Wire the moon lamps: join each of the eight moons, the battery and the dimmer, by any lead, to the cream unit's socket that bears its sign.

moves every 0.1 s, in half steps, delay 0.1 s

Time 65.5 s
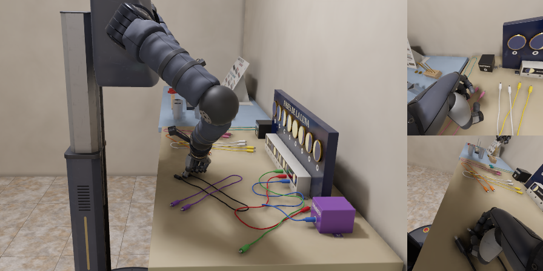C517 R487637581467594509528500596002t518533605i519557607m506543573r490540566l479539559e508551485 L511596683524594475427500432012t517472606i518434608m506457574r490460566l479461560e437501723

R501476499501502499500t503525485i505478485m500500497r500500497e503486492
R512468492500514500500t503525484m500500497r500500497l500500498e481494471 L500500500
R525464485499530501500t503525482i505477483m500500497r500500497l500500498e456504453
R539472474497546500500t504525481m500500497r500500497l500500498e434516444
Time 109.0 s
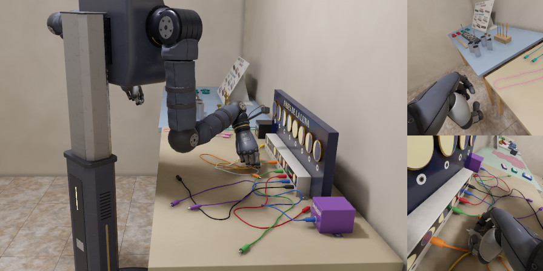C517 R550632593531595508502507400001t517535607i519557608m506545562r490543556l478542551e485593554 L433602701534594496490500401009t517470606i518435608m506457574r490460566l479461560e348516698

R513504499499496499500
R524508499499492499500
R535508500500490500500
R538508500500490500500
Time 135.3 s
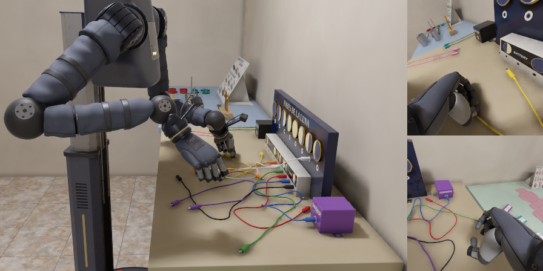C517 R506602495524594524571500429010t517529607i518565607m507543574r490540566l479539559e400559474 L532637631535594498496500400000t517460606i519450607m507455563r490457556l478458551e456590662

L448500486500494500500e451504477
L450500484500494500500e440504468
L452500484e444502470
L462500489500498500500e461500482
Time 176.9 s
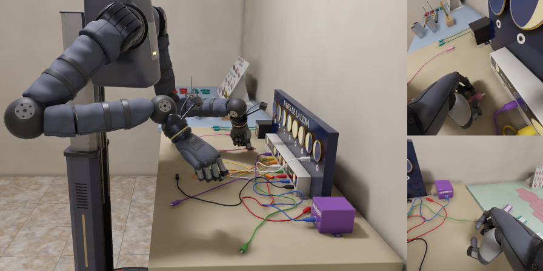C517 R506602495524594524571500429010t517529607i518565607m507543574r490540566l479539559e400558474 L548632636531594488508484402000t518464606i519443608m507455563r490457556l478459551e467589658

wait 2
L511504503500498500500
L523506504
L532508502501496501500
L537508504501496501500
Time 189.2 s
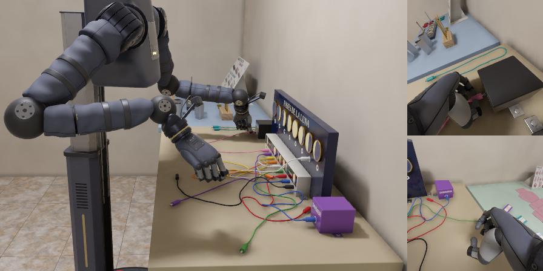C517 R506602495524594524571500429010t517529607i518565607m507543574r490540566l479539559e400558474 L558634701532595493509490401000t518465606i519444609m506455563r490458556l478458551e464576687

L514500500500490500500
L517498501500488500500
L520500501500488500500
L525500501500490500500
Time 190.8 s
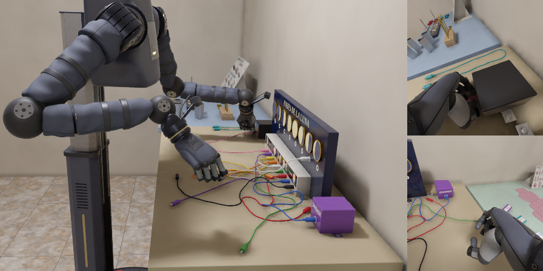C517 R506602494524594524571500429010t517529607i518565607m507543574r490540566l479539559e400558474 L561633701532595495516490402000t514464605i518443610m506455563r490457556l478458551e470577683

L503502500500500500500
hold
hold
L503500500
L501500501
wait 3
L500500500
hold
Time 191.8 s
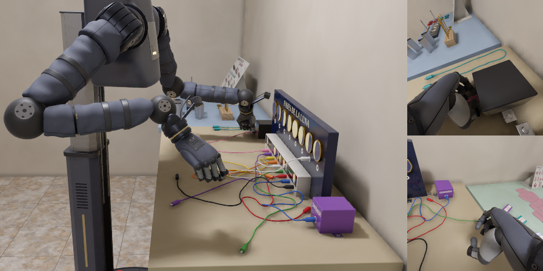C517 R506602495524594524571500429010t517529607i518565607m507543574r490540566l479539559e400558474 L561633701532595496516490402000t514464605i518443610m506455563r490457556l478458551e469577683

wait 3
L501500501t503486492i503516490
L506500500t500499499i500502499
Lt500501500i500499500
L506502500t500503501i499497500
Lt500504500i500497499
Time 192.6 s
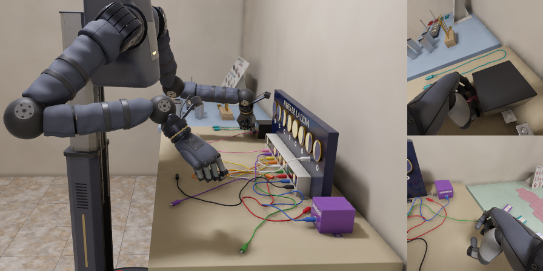C517 R506602495524594524571500429010t517529607i518565607m507543574r490540566l479539559e400558474 L561633701532595496516490402001t514465605i518441610m506455563r490457556l478458551e470577683

Lt500507501i499492499m500501502r500501502l500501501
Lt502506501i500494499m500501506r500503503l500501504
Lt503502501i500497499m500502507r500502506l501502506
Lm500501507r500500504l500500504
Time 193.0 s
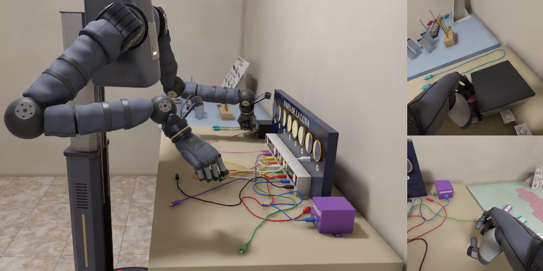C517 R506602495524594524571500429010t517529607i518565607m507543574r490540566l479539559e400558474 L562634701532595495516490402011t515472606i518434609m506457567r490459558l478459553e470577683

Lm500500505r500500503l500500503
L497494500m500499504r500500502l500500502
L492482500t501500500r500500502
L482472501500508500500r500500502l501500501
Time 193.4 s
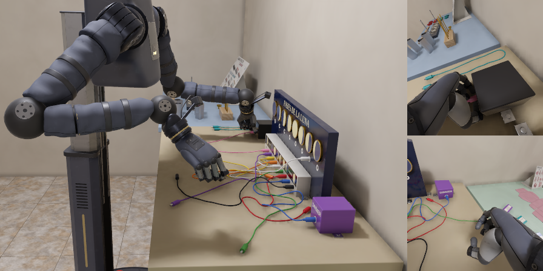C517 R506602495524594524571500429010t517529607i518565607m507543574r490540566l479539559e400558474 L561633701532595495516490402010t517471606i518435608m506457573r490459563l478460557e470577683

L472466502500524500500r500500502l501500501
L465464503501542499500r500500502
L460470502501564499500
L460474502501578499500l500501501e421420585
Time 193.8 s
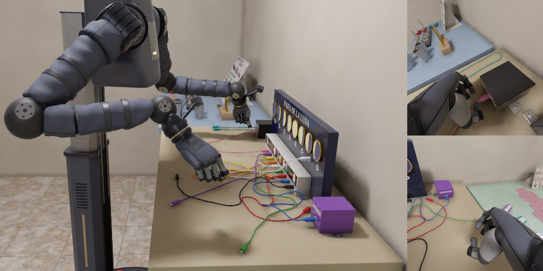C517 R506602495524594524571500429010t517529607i518565607m507543574r490540566l479539559e400558474 L555625701531594489492491401010t518471606i518435608m506456574r490459565l479460559e460574691

L464476506501582499500e435400586
L471476510501582499500e454386579
L475476515500582497500e479370574
L480478514500572497500e507368562
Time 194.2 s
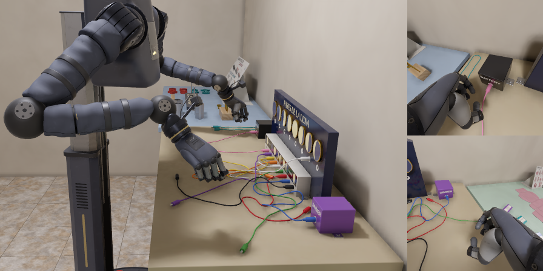C517 R506602495524594524571500429010t517529607i518565607m507543574r490540566l479539559e400558474 L547620702519595474436492424010t518471606i518435608m506456574r490459566l478461559e446553709

L487484512500554497500e524386543
L493488510499542499500e533412526
L493490510500536500500e539420518
L491490508500534500500e545424513
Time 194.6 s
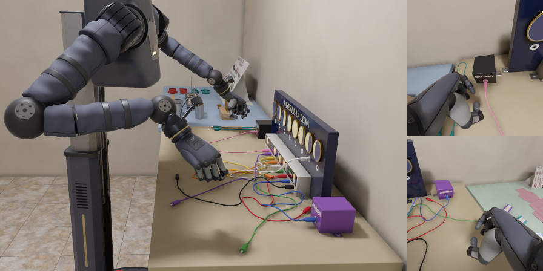C517 R506602495524594524571500429010t517529607i518565607m507543574r490540566l479539559e400558474 L544617704509594468411493455010t518471606i518435608m506456574r490459566l478461559e450529719

L493492504499530499500e537446507
L496494504500524500500
L496494507500522500500
L497492506499522499500
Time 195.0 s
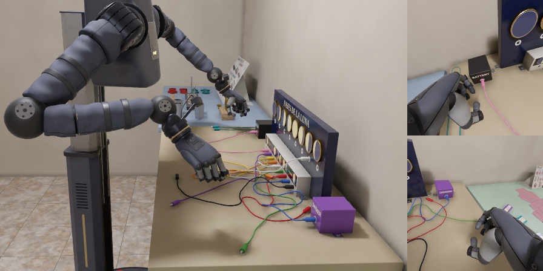C517 R506602495524594524571500429010t517529607i518565607m507543574r490540566l479539559e400558474 L542615706502595468403494475010t518471606i518435608m506456574r490459566l478461559e457517720

L494494503499522499500e479526498
L494494503500522500500
L494494503500522500500
L494492505500530500500
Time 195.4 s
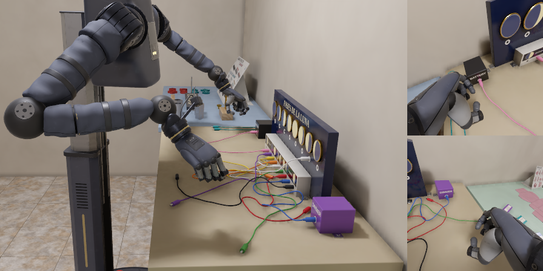C517 R506602495524594524571500429010t517529607i518565607m507543574r490540566l479539559e400558474 L541614707497594467401494491010t518471606i518435608m506456574r490459566l478461559e453522720

L488486511499554499500
L485480514499574496500
L485478514499580496500e540536490
L485480517499580499500e560522491
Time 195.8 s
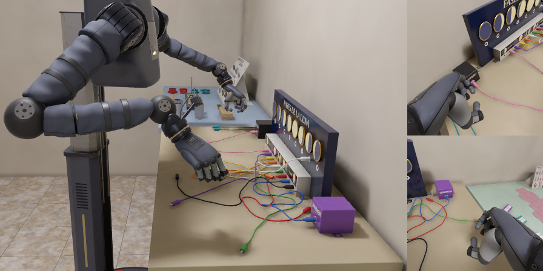C517 R506602495524594524571500429010t517529607i518565607m507543574r490540566l479539559e400558474 L538611709486594470406496534010t518471606i518435608m506456574r490459566l478461559e452533718

L485476519499580499500
L483474516499580499500
L481474515499580501500
L481474518499580501500
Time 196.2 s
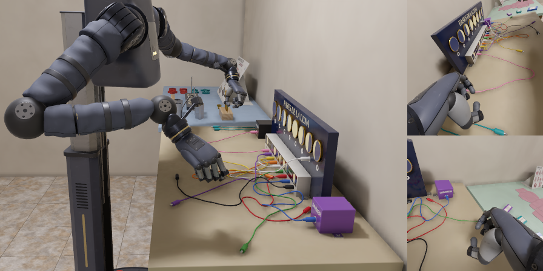C517 R506602495524594524571500429010t517529607i518565607m507543574r490540566l479539559e400559474 L534606713472594482442498582010t518471606i518435608m506456574r490459566l478461559e465539715

L481472521499580501500
L477472522499578501500
L478472521499568501500
L480474519501554501500e521482499
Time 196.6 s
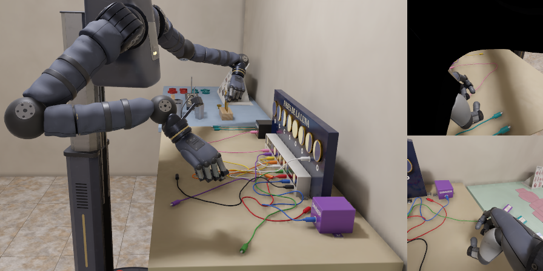C517 R506602495524594524571500429010t517529607i518565607m507543574r490540566l479539559e400558474 L529600719467594499497500600010t518471606i518435608m506456574r490459566l478461559e479541710

L481478518501534501500e505478506
L485482514500516500500e497484508
L491492508e498490507
L497498503
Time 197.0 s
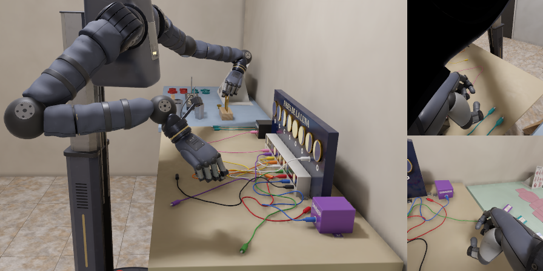C517 R506602495524594524571500429010t517529607i518565607m507543574r490540566l479539559e400558474 L526595722467594506519500598010t518471606i518435608m506456574r490459566l478461559e481537711

hold
hold
L500502500
R500498500e500504497 L500508500e503508497
Re503510494 L500514500e501516499
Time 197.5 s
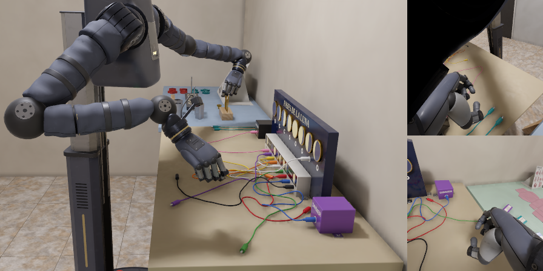C517 R506602495524594524571500429010t517529607i518565607m507543574r490540566l479539559e400558474 L525595722467594506519500598010t518471606i518435608m506456574r490459566l478461559e481536711

R500500500e503516492 L500518500e500520500
Re502514493 L500516500e500518500
R500500500 Le501508501
hold
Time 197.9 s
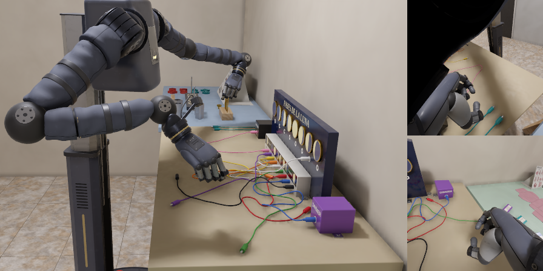C517 R506602495524594524571500429010t517529607i518565607m507543574r490540566l479539559e400561473 L526599722467594506519500598010t518471606i518435608m506456574r490459566l478461559e481540711

hold
hold
hold
R500508500e500508500 L500508500e501508499
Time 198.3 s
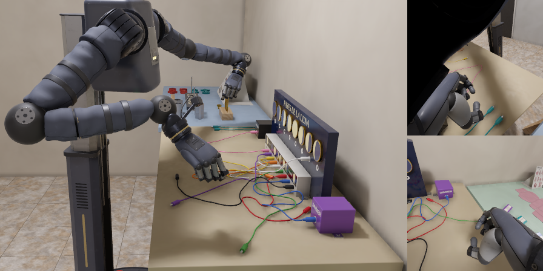C517 R506602495524594524571500429010t517529607i518565607m507543574r490540566l479539559e400561473 L525599722467594506519500598010t518471606i518435608m506456574r490459566l478461559e481540711

R500522500e500522500 L499522499e501522499
R500536500e499534501 L499536499e501536499
R500548500e497540503 L501548499e506542497
R500548500e497542503 L500548500e506542497
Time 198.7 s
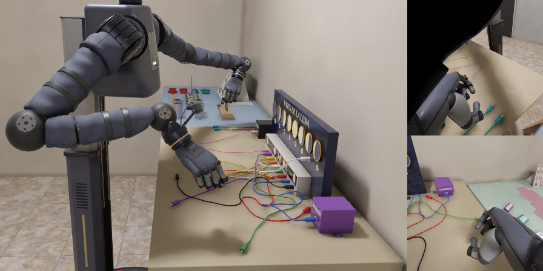C517 R506608495524594524571500429010t517529607i518565607m507543574r490540566l479539559e400565473 L525605722467594506519500598010t518471606i518435608m506456574r490459566l478461559e481545711

R500540500e499540501 L500540500e503540500
R499536499e500538500 L500536500e501538499
R499536499e500538500 L500536500e503538500
R500538500e501538499 L500536500e501538501
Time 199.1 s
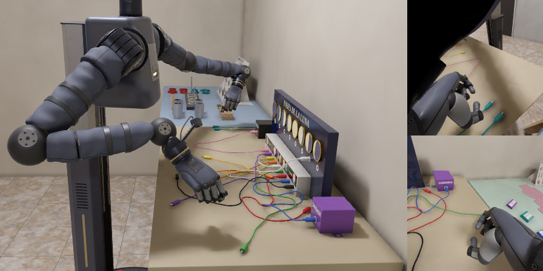C517 R506618495524594524571500429010t517529607i518565607m507543574r490540566l479539559e400574474 L526615722467594506519500598010t518471606i518435608m506456574r490459566l478461559e482554711

R500538500e501540499 L500538500e500538500
R500538500e500540500 L500540500e500540500
R500538500e500540500 L500538500e500538500
R500534500e502538496 L499532499e499536501
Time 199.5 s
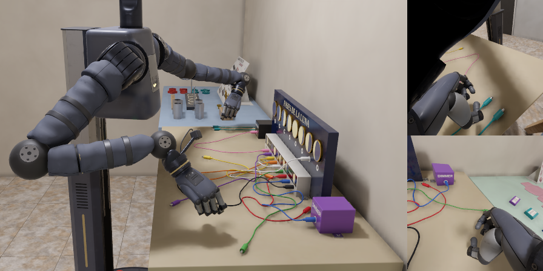C517 R506626495524594524571500429010t517529607i518565607m507543574r490540566l479539559e400583474 L526623722467594506519500598010t518471606i518435608m506456574r490459566l478461559e482562711

R500522500e502532493 L500522500e497530503
hold
hold
hold
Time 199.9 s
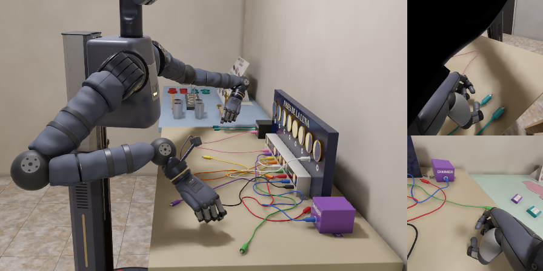C517 R506630495524594524571500429010t517529607i518565607m507543574r490540566l479539559e400589473 L526627722467594506519500598010t518471606i518435608m506456574r490459566l478461559e481568711

hold
hold
L492512500501502501500t500501500i500499500
L483522499
L482528501
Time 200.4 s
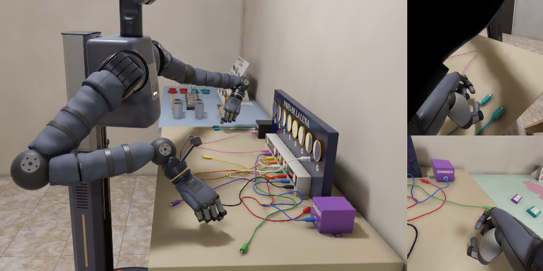C517 R506630495524594524571500429010t517529607i518565607m507543574r490540566l479539559e400589473 L525628722467594507519500598010t518471606i518435608m506456574r490459566l478461559e481568711

L482530501499500501500t500501500
L484530501
L490526501
L494518500
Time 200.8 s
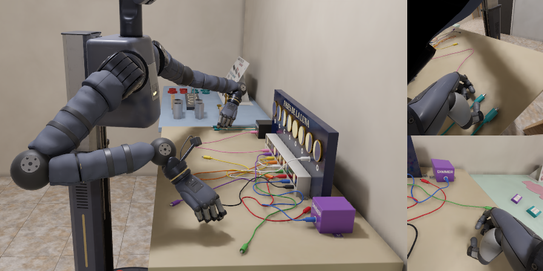C517 R506630495524594524571500429010t517529607i518565607m507543574r490540566l479539559e400589473 L521634722466594507520500598012t518472606i518434608m506456574r490459566l478461559e479570711

L499512499
L499506499
hold
hold
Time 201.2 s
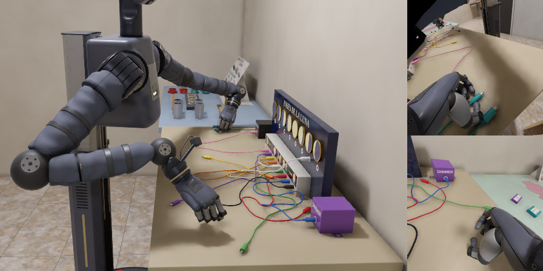C517 R506630495524594524571500429010t517529607i518565607m507543574r490540566l479539559e400589473 L520637722466594507520500598012t518472606i518434608m506456574r490459566l478461559e479571711

hold
hold
hold
Le499512496
Lt500497500i500504500
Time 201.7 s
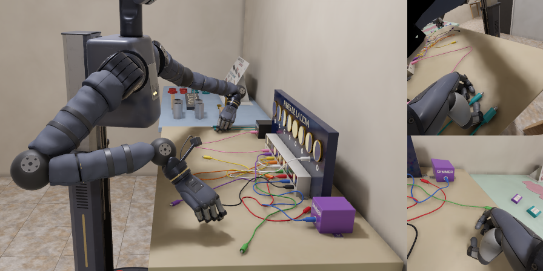C517 R506630495524594524571500429010t517529607i518565607m507543574r490540566l479539559e400589473 L520637722466594507520500598012t518472606i518434608m506456574r490459566l478461559e479571711

L501500501t500495500i500505500
L501500504500500497500i500505500
L501500504i501506500
L501500504i501506500
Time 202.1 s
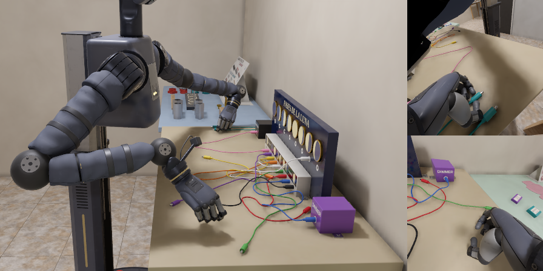C517 R506630495524594524571500429010t517529607i518565607m507543574r490540566l479539559e400589473 L520637723466594506520500598006t518468606i518438608m506456574r490459566l478461559e479573710

Lt500498500i501506500
Lt500498498i500504497
Lt501488493i502512491m500500497r500500498l501500498
L500498500t503479487i504519485r500500497e499508499
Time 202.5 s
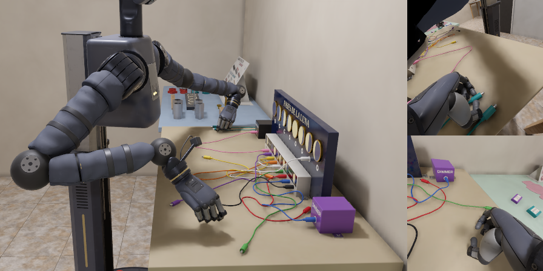C517 R506630495524594524571500429010t517529607i518565607m507543574r490540566l479539559e400589473 L521637723467594506520500598003t517468607i519443609m506456574r490459566l478461559e479573710

L500488500t504477485i505520484m500500497l501500497e494506500
L500476497500498500500t504477486i505522484m500500497r500500497e490498504
L503466486503486500500t504477486m500500497r500500497l501500497
L507464472503470500500m500500497
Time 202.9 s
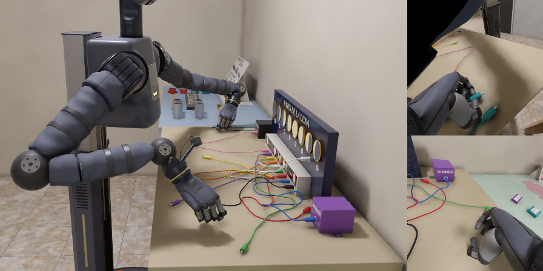C517 R506630495524594524571500429010t517529607i518565607m507543574r490540566l479539559e400589473 L521635723467594506519500598000t517465604i519444607m506456570r490459563l479461556e478573711

L511472459504452499500m500500497r500500497l500500498
L514482448504442499500m500500497l500500498
L513488447503442500500
L511494454503444500500i505523483m500500497r500499498l500499498e450454523
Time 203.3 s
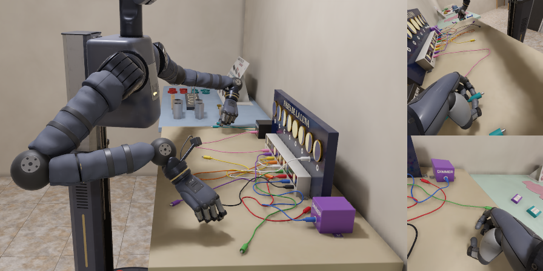C517 R506630495524594524571500429010t517529607i518565607m507543574r490540566l479539559e400589473 L523629714466594499487496599000t517464605i519444607m506456566r490460559l479461554e468569715

L511498459503446500500e451452518
L511500459503446500500e452482510
L511500459504446502500t504477485m500499499r500499499l500499499e446508501
L510500461504442502500
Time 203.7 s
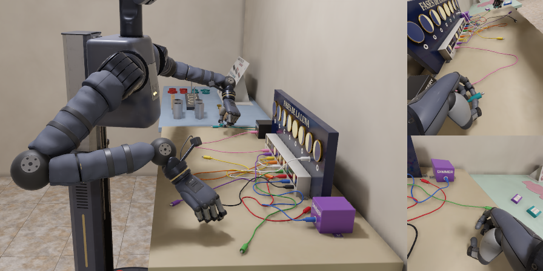C517 R506630495524594524571500429010t517529607i518565607m507543574r490540566l479539559e400589473 L526628704468594488448494585000t517464605i519444607m506456564r490459557l479460552e457561719

L510500458504436502500
L510500455504432504500r499499499l500499500
L511498454504430504500
L511500454503430506500
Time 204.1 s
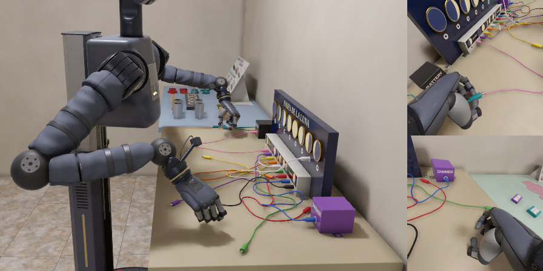C517 R506630495524594524571500429010t517529607i518565607m507543574r490540566l479539559e400589473 L528628694474594478415489552000t517464605i519444607m506455563r490458557l478459551e444566717

L510500455501430504500
L508500454500430506500e472520488
L508500454500430506500e485528487
L511500454500430506500e500530489
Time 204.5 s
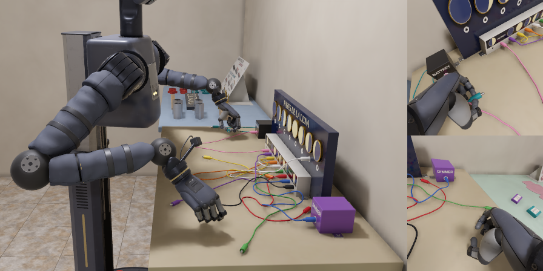C517 R506630495524594524571500429010t517529607i518565607m507543574r490540566l479539559e400589473 L531628684485594468401485503000t517464605i519444607m506455563r490457556l478458551e436569715

L511500454498430507500e514534489
L511500454498430507500
L511500454497430506500
L513500452498430504500
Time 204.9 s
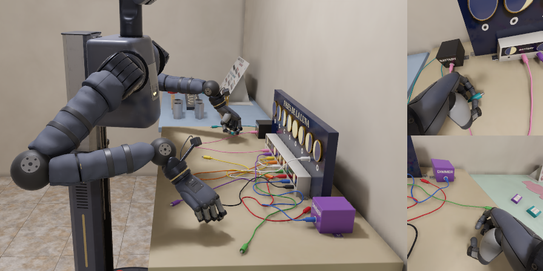C517 R506630495524594524571500429010t517529607i518565607m507543574r490540566l479539559e400589473 L533628673498593463414480453000t517464605i519444607m506455563r490457556l478458551e439576712

L513500449497430506500
L514500445496430504500e576578453
L516500444494430503500e580586433
L519502444494434503500e580586416
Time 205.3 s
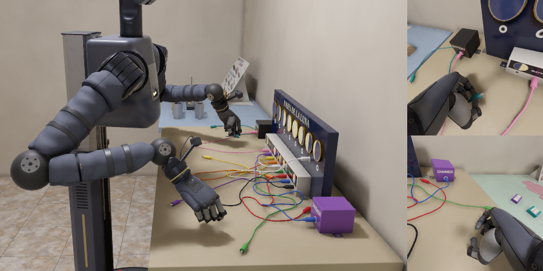C517 R506630495524594524571500429010t517529607i518565607m507543574r490540566l479539559e400589473 L537628662515592464450476417000t517464605i519444607m506455563r490457556l478458551e452591705

L520504443496438504500e576578406
L526506446494448503500e584532440
L528510457496458501500e592472499
L526514478499470501500e574458518
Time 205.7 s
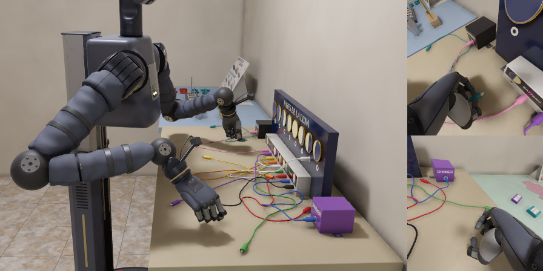C517 R506630494524594524571500429010t517529607i518565607m507543574r490540566l479539559e400589473 L542628649529591471493472404000t517464605i519444607m506455563r490457556l478458551e470605689

L523516495499484501500e539480504
L516512499499494501500e513498496
hold
L501500501
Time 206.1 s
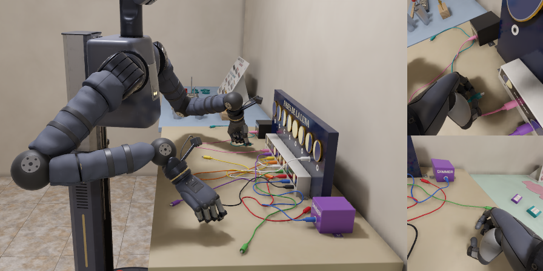C517 R506630495524594524571500429010t517529607i518565607m507543574r490540566l479539559e400589473 L548632647533591475508471405000t517464605i519444607m506455563r490457556l478458551e481600690

hold
hold
hold
L510504499
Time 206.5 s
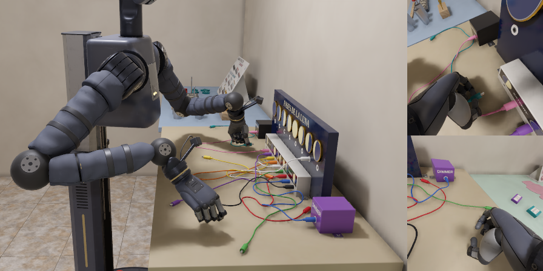C517 R506630495524594524571500429010t517529607i518565607m507543574r490540566l479539559e400589473 L548632647532591475508471405000t517464605i519444607m506455563r490457556l478458551e481600690

L521510502500502500500
L531514504499504501500
L535512502499506501500
L535508502
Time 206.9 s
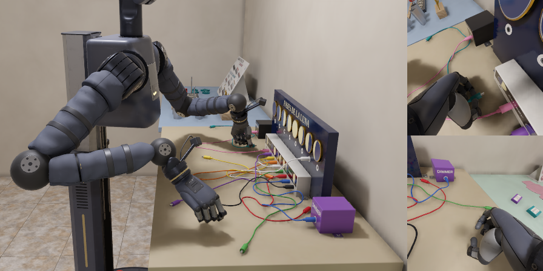C517 R506630495524594524571500429010t517529607i518565607m507543574r490540566l479539559e400589473 L552633647532591474506471405000t517464605i519444607m506455563r490457556l478458551e482600689

L531504501500502500500
L525502501
L518500502
L514500500
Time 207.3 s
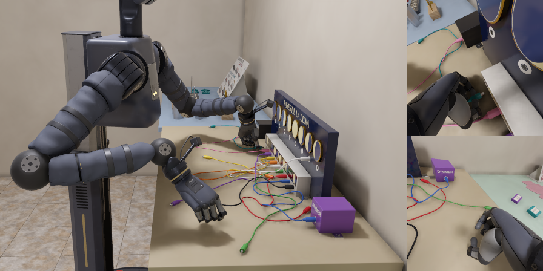C517 R506630495524594524571500429010t517529607i518565607m507543574r490540566l479539559e400589473 L559635647530591473504471405000t517464605i519444607m506455563r490457556l478458551e486600687

L511500500
L511498500499494501500
L511496500500488503500
L514496500501484504500
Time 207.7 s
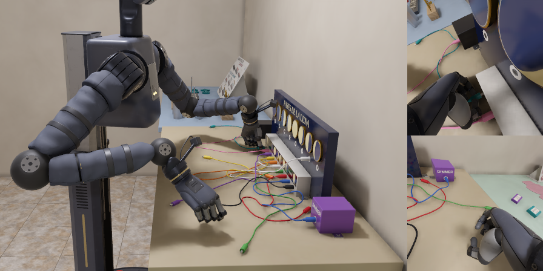C517 R506630495524594524571500429010t517529607i518565607m507543574r490540566l479539559e400589473 L562635648531591473506470405000t517464605i519444607m506455563r490457556l478458551e488600685

L517496501500482506500
L518496502498484504500
L523498504500490503500e522494491
L524498502t507477485
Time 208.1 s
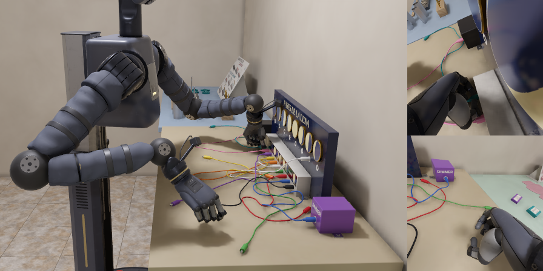C517 R506630495524594524571500429010t517529607i518565607m507543574r490540566l479539559e400589473 L564634648530593477518471406000t515464605i519444608m506455563r490457556l478458551e492601681

L525498504
L527498502t507478485
R504502499 L527498502500500497500
L521498502500502497500
